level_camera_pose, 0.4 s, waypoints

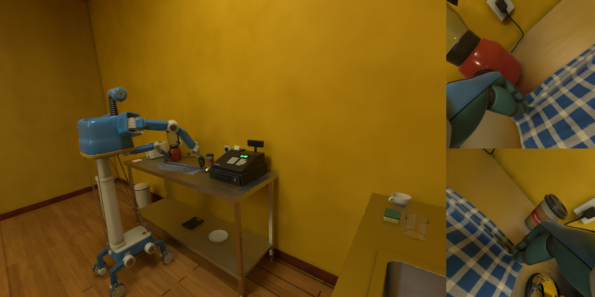R -257 639 2033, -4 100 -6, 53 7 84, 0, tips 14 38 126, 21 50 125, 6 48 126. L -691 637 2314, -4 100 -6, -53 -7 -84, 0, tips 13 -40 125, 22 -50 125, 6 -51 126. Base. Camera 656, -1 22 98, 100 6 0
R436660758496600494553507584000t500500500i500500500m500500500 L327659829496600494447493416000t500500500i500500500m500500500 B500500500

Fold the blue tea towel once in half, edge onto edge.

R436659759497600495554505584013t501491499i501514501m498515500 L327659829497600496447495416013t502510499i499486501m499488500
